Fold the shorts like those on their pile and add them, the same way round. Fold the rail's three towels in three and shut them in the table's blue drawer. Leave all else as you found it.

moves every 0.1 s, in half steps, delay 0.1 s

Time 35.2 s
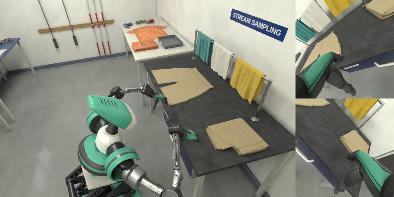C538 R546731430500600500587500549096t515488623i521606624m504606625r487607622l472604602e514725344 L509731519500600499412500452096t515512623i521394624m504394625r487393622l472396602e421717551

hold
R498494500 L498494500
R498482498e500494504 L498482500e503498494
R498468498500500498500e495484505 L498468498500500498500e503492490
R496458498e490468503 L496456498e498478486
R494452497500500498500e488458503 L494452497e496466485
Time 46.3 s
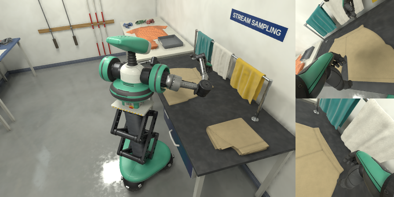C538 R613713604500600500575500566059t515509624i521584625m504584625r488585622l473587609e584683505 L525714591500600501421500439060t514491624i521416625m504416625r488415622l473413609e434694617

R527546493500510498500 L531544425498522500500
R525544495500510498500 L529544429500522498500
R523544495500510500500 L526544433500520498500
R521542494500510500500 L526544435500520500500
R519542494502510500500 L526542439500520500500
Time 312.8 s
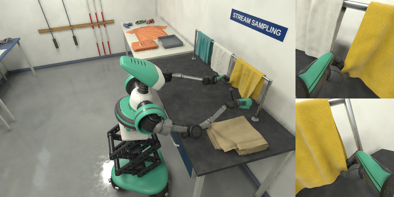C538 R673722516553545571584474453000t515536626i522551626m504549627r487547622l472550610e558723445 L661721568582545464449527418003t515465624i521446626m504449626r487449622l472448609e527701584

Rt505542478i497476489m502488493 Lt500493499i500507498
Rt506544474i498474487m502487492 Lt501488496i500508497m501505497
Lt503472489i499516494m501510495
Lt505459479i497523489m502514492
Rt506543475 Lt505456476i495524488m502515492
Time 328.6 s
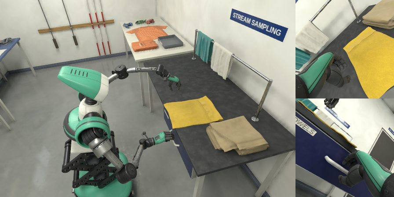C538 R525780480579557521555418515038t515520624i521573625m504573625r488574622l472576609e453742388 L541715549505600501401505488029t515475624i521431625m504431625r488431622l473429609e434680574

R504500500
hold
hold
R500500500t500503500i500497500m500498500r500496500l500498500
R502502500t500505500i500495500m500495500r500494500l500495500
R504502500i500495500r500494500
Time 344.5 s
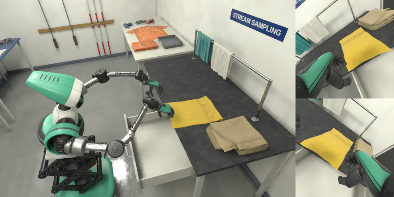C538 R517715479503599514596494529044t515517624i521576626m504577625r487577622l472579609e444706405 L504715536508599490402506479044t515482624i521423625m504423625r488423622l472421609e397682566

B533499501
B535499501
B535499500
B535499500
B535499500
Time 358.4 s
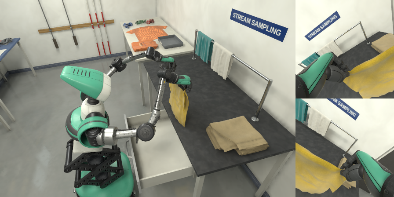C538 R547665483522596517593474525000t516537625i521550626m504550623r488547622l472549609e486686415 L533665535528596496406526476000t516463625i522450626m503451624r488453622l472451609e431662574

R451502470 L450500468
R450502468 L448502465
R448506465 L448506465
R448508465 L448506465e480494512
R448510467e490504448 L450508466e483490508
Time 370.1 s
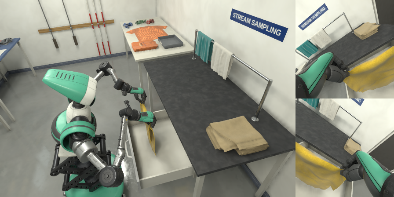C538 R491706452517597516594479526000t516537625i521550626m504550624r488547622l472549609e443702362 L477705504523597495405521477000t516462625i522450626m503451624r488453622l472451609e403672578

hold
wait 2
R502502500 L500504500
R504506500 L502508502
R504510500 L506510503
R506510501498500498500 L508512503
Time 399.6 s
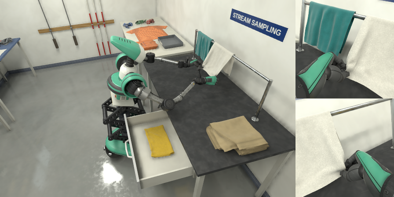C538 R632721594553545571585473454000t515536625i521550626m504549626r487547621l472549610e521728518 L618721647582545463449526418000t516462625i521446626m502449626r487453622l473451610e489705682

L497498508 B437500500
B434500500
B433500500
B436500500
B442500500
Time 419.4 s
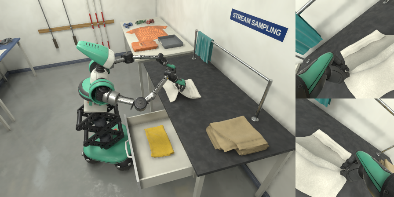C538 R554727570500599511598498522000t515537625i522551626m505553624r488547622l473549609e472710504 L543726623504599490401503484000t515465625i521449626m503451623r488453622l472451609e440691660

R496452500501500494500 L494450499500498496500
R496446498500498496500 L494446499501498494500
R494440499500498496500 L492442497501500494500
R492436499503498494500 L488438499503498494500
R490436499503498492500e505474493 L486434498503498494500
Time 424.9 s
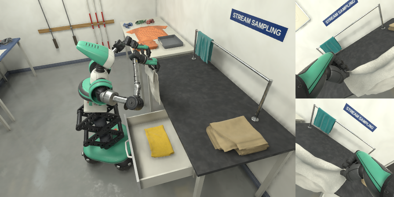C538 R503671559522596517593474526000t515538624i522552626m505553624r488547622l473549609e466688481 L489670612528596496406526476000t515464624i522449626m503451623r488453622l472451609e418666678

hold
hold
hold
hold
hold
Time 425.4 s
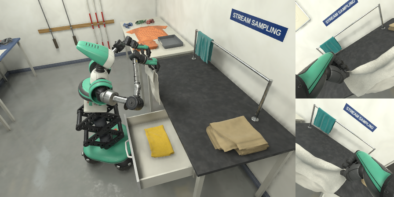C538 R503671559522596517593474526000t515538624i522552626m505553624r488547622l473549609e466688481 L489670612528596496406526476000t515464624i522449626m503451623r488453622l472451609e418666678

hold
B499497500
B497491500
B494484500
B492478500
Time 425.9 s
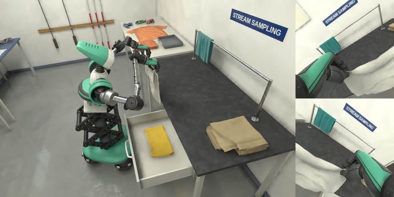C538 R503671558522596517593474526000t515538624i522552626m505553624r488547622l473549609e466688479 L489670610528596496406526476000t515464624i522449626m503451623r488453622l472451609e418666677

B489473501
B487467501
B486462501
B484457501
B482453501
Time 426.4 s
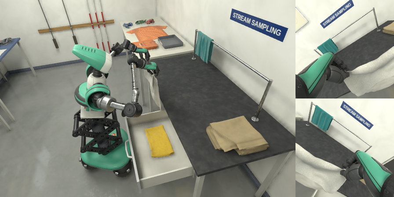C538 R501671540522596517593474526000t515538624i522552626m505553624r488547622l473549609e464688463 L487670592528596496407526476000t515464624i522449626m503451623r488453622l472451609e416666661

B481449501
B481447501
B480445501
B479444501
B479444501
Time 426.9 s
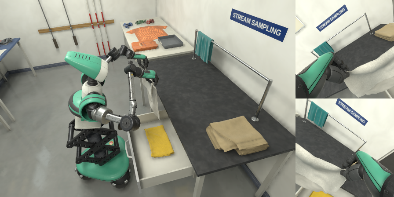C538 R498671511522596517593474527000t515538624i522552626m505553624r488547622l473549609e462688436 L484670564528596496407526475000t515464624i522449626m503451623r488453622l472451609e413666633

B479445501
B480446501
B480448501
B482451501
B483454501
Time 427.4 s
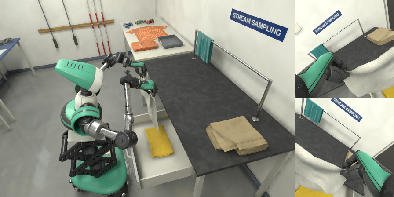C538 R495671482522596517593474527000t515538624i522552626m505553624r488547622l473549609e459688406 L481670534528596497407526475000t515464624i522449626m503451623r488453622l472451609e410666603

B485459501
B486464500
B488469500
B490474501
B493481501
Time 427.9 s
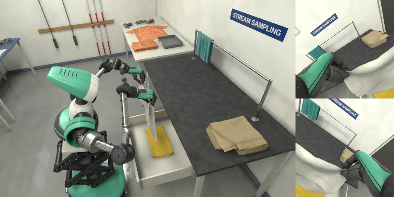C538 R493671461522596517593474527000t515538624i522552626m505553624r488547622l473549609e457688384 L478670513528596497407526475000t515464624i522449626m503451623r488453622l472451609e407666581

B496488500
B498494500
hold
hold
hold
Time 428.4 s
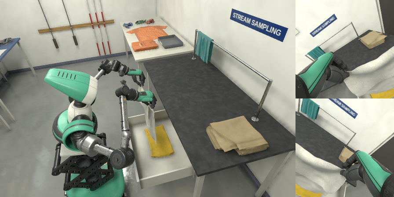C538 R493671457522596517593474527000t515538624i522552626m505553624r488547622l473549609e456688378 L478670509528596497407526475000t515464624i522449626m503451623r488453622l472451609e406666575

hold
hold
hold
hold
hold
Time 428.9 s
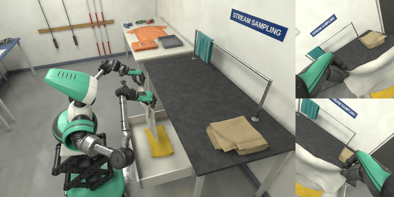C538 R493671457522596517593474527000t515538624i522552626m505553624r488547622l473549609e456688378 L478670509528596497407526475000t515464624i522449626m503451623r488453622l472451609e406666575

hold
hold
hold
hold
hold
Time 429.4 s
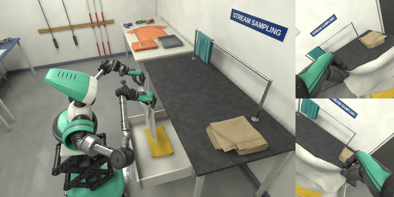C538 R493671457522596517593474527000t515538624i522552626m505553624r488547622l473549609e457688378 L478670509528596497407526475000t515464624i522449626m503451623r488453622l472451609e406666575

hold
hold
hold
hold
hold
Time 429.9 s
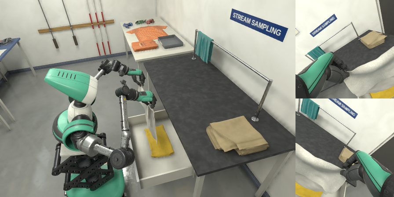C538 R493671457522596517593474527000t515538624i522552626m505553624r488547622l473549609e457688378 L478670509528596497407526475000t515464624i522449626m503451623r488453622l472451609e406666575

hold
hold
hold
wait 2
R498508502 L498508502
R496518502 L498520502
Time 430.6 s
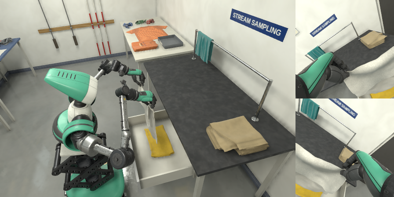C538 R493671457522596517593474527000t515538624i522552626m505553624r488547622l473549609e457688378 L478670509528596497407526475000t515464624i522449626m503451623r488453622l472451609e406666575

R494526501500500502500 L498526502500500502500
R494528501 L498528502
R494530501 L498530504500502502500
R494530503500500502500 L498532504
R496530503 L498532504
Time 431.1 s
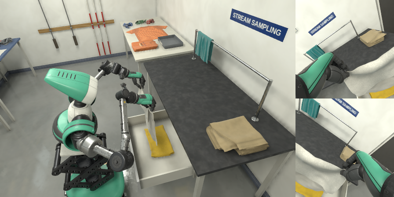C538 R491677457521596517593475527000t515538624i522552626m505553624r488547622l473549609e455691376 L477677510527596496406525475000t515464624i522449626m503451623r488453622l472451609e406669577

R496532503500502502500 L498534504500500502500
R496534502 L498534504
R496534503498500502500 L498534504500502502500
R498534504498500502500 L498534504500502502500
R498534504500502502500 L498534504500502502500e491510509
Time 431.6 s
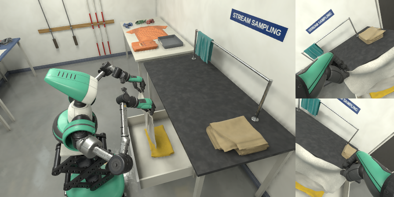C538 R490686458520597517594476526000t515538624i522552626m505553624r488547622l473549609e454695374 L477686511525597496406524476000t515464624i522449626m503451623r488453622l472451609e404674579

R498534502500502502500 L500532502498502502500
R498532502500500502500e491508489 L500532500
R500528500500500502500 L500530502500500502500
R500528500500500502500 L500530502500500504500
R504528500 L502528500
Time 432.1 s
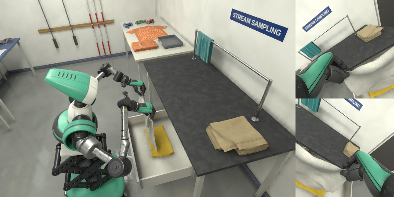C538 R490695459518597516594478526000t515538624i522551626m505553624r488547622l473549609e452698371 L477694511524597495405522477000t515464624i522449626m503451623r488453622l472451609e403677581

R508526503 L508524501
R512522503 L512522503
R516520504 L515522506
R522520505 L521522507
R525522507 L525522507
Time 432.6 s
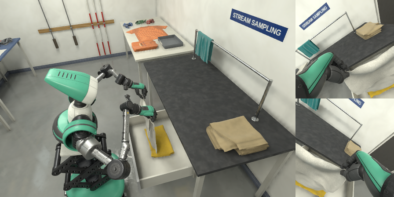C538 R492701459518597516594479525000t515537624i522551626m505553624r488547622l473549609e451701370 L479701512523597494405521477000t515464624i522449626m503451623r488453622l472451609e403680582

R531522510 L531520508
R535520510 L535520510
R539520511 L539522511
R539524509 L539524511500500498500
R539526509 L537526511e506508497
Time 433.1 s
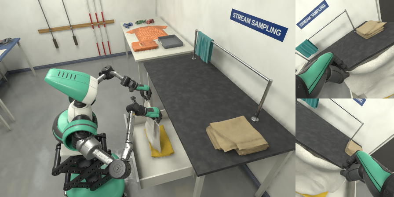C538 R501707462517597516594479526000t515537624i522551626m505553624r488547622l473549609e452704372 L488707514522597494405520477000t515464624i522449626m503451623r488453622l472451609e405684581

R537528509 L535528510
R535530510 L535528510
R531532510 L533532510
R531532508 L531534510
R530530506 L529532508500500498500
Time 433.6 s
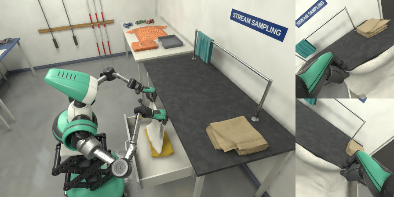C538 R510715464517597516594479526000t515537625i522551626m505553624r488547622l473549609e453707375 L497715517523597494405521477000t515464624i522449626m503451623r488453622l472451609e408687579

R527530507500502498500 L527530507
R525530507 L525530507500500498500
R525530507502500498500 L525530507
R526530505e500506502 L524530505500500498500
R523530507500500498500 L524528505500500496500
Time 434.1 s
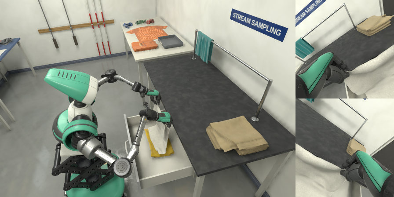C538 R518723466518597516594478525000t515537624i522551626m505553624r488547622l473549609e454710378 L505723519523597494405522477000t515464624i522449626m503451623r488453622l472451609e410691578

R521526507500500496500 L521528507e504506497
R517526506 L519526506
R518526504 L517524506
R516524504 L516526504502500498500
R516524504500500498500 L514524504
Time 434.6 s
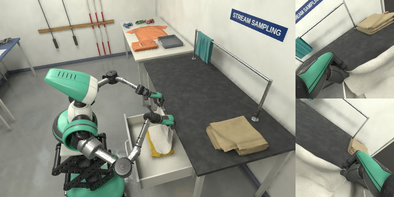C538 R524731468520597516594477525000t515537624i522551626m505553624r488547622l473549609e454713379 L511731520525597495405523477000t515464624i522449626m503451623r488453622l472451609e412693576

R514522504 L512522503
R512520501 L511520505
R510518503 L512518503500500498500
R508516503 L508516501
L504510500
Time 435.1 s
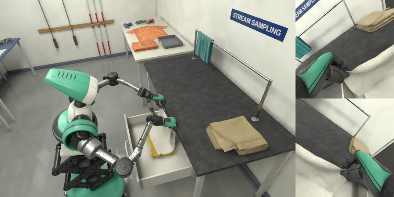C538 R527737469520597517594476525000t515537624i522551626m505553624r488547622l473549609e454715381 L514737521526597496406524477000t515464624i522449626m503451623r488453622l472451609e413696575

R502502498500500498500
L500498500
hold
hold
hold
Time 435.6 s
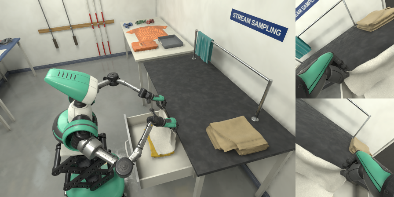C538 R528738469521596517594475525000t515537624i522551626m505553624r488547622l473549609e454716381 L515738521526596496406525477000t515464624i522449626m503451623r488453622l472451609e414697575

hold
hold
hold
hold
R500506500 L500504500
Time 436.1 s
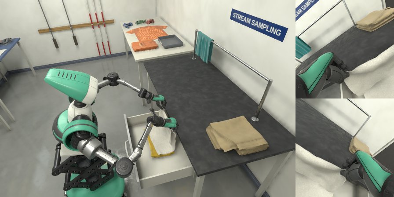C538 R528738469521596517594475525000t515537624i522551626m505553624r488547622l473549609e454716381 L515738521526596495406525477000t515464624i522449626m503451623r488453622l472451609e414697575

R500512500 L500512500
R498518500 L498520500
R498522500 L498522500
R498526500500502500500 L498526500
R498528500 L498528500
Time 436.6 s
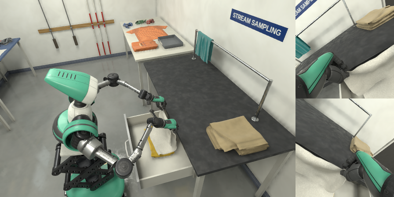C538 R528742469521596517594475525000t515537624i522551626m505553624r488547622l473549609e453717381 L515742521526596495406524477000t515464624i522449626m503451623r488453622l472451609e413699575

R496532500 L496532498e500508498
R496534498 L496534498e500508498
R489536495500500502500 L491534495498500500500e496512500
R481536492 L481538494498500502500e494516503
R473538491 L471538492500500502500
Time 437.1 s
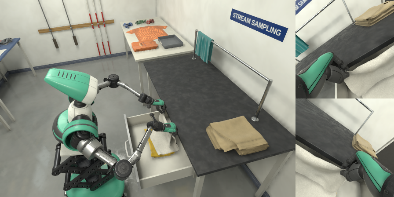C538 R527751468520597516594476524000t515537624i522551626m505553624r488547622l473549609e451720380 L514750521526596495406524477000t515464624i522449626m503451623r488453622l472451609e413702574

R467540490500500502500 L467540490
R467536490 L467536488500500502500
R467534490500498504500e486500480 L467534490500500504500
R469530490 L469530490500500504500
R471526490498500504500 L469528490
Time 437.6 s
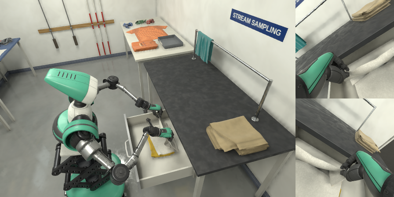C538 R519761466519597516594478524000t515537624i522551626m505553624r488547622l473549609e447722375 L506760518524597495405522477000t515464624i522449626m503451623r488453622l472451609e410706576

R471526490498500504500 L471524490500500504500
R473522491 L473522491
R475518491500500502500 L477518493
R481512494 L481514494500500502500
R488508497500500502500 L488508497
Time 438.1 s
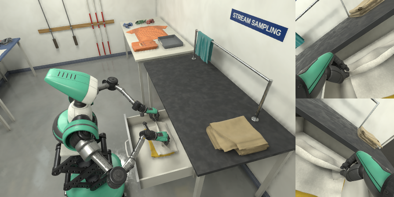C538 R512767463516597516595480525000t515537625i522551626m505553624r488547622l473549609e444723371 L499766516522597494405520477000t515464624i522449626m503451623r488453622l472451609e408709577

Le500494502
hold
hold
R500498500
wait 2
R494504497 L494504497
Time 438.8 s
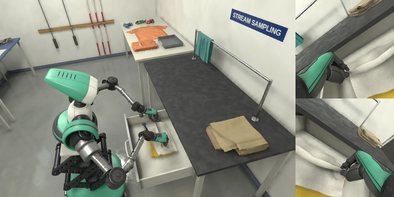C538 R510768463515598516595481525000t515537625i522551626m505553624r488547622l473549609e443723371 L497768515521598494405519477000t515464624i522449626m503451623r488453622l472451609e408709577

R488512497500498500500 L487512494
R483518494 L479518493
R481522494498498502500 L477522493498500502500
R479524491 L475524491
R477524493 L473524491
